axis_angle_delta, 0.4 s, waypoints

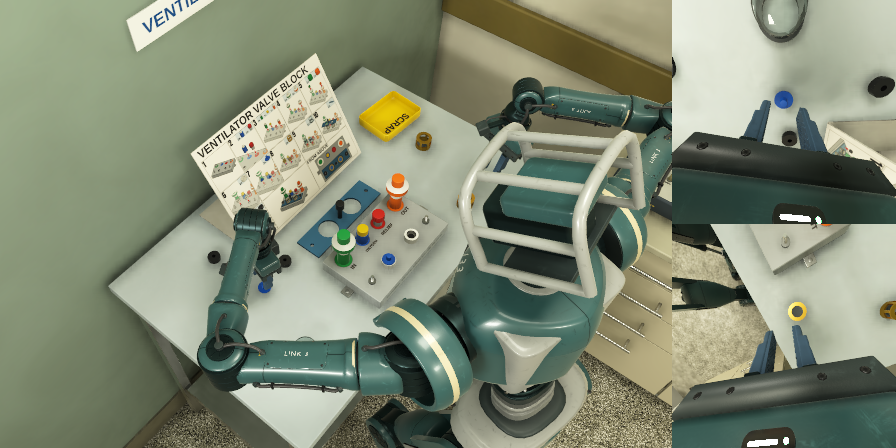R 357 -289 155, 1 26 -97, 100 0 1, 24. L 480 276 55, 0 1 -100, 100 -1 0, 38. Base. Camera -213 564 1299, 47 -33 -82, -59 -81 -1

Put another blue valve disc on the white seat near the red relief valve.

right position: -0.1 -0.9 -0.2; rotation: -0.16 0.40 -0.90 0.3
left position: 0.0 0.0 0.0
base: 0.0 0.0 0.0
